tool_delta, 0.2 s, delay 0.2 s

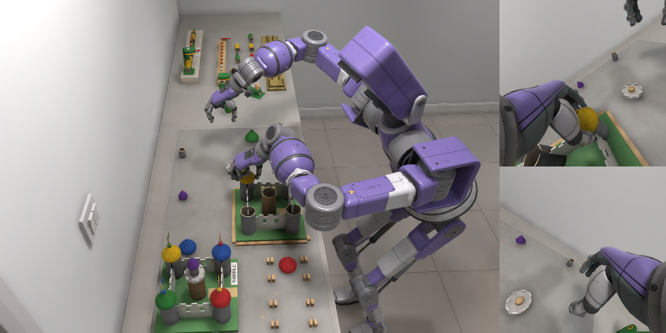R -114 956 1246, -1 100 0, -100 -1 6, 63, tips 15 7 124, 24 86 126, 6 86 125, -10 40 66. L -25 1014 1004, 1 100 5, 100 -1 -3, 49, tips 16 -14 124, 24 -78 125, 6 -78 125, -10 -43 56. Base. Camera 1976, -1 69 72, 100 2 0

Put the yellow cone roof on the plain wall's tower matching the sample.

R521490517500500498501t500500500i500500500m500500500r500500500 L500500500500500500506t500503500i500497500m500497500r500500500 B500500500
